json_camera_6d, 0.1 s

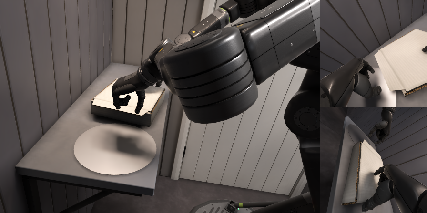R -45 -74 950, -47 75 46, -58 13 -81, 65, tips 15 -10 124, 15 95 126, 6 44 74, -10 40 66, -21 39 60. L -99 3 725, -10 80 59, 97 21 -12, 28, tips 16 -17 124, 15 -77 125, 6 -43 74, -10 -40 66, -21 -39 60. Base. Camera 1248, 12 -87 -47
{"right": {"position": [-0.045, -0.074, 0.950], "rotation": [0.668, 0.645, -0.370, -0.577, 0.134, -0.806], "gripper": 0.065, "thumb": [0.015, -0.010, 0.124], "index": [0.015, 0.095, 0.126], "middle": [0.006, 0.044, 0.074], "ring": [-0.010, 0.040, 0.066], "little": [-0.021, 0.039, 0.060]}, "left": {"position": [-0.099, 0.003, 0.725], "rotation": [0.220, -0.562, 0.798, 0.971, 0.208, -0.121], "gripper": 0.028, "thumb": [0.016, -0.017, 0.124], "index": [0.015, -0.077, 0.125], "middle": [0.006, -0.043, 0.074], "ring": [-0.010, -0.040, 0.066], "little": [-0.021, -0.039, 0.060]}, "base": [0.000, 0.000, 0.000]}

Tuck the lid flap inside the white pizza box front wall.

{"right": {"position": [-0.045, -0.073, 0.950], "rotation": [0.668, 0.645, -0.370, -0.577, 0.136, -0.805], "gripper": 0.064, "thumb": [0.015, -0.009, 0.124], "index": [0.015, 0.093, 0.126], "middle": [0.006, 0.044, 0.074], "ring": [-0.010, 0.041, 0.066], "little": [-0.021, 0.039, 0.060]}, "left": {"position": [-0.098, 0.003, 0.728], "rotation": [0.218, -0.546, 0.809, 0.971, 0.207, -0.122], "gripper": 0.028, "thumb": [0.016, -0.017, 0.124], "index": [0.014, -0.077, 0.125], "middle": [0.006, -0.043, 0.073], "ring": [-0.010, -0.040, 0.066], "little": [-0.021, -0.039, 0.059]}, "base": [0.000, 0.000, 0.000]}
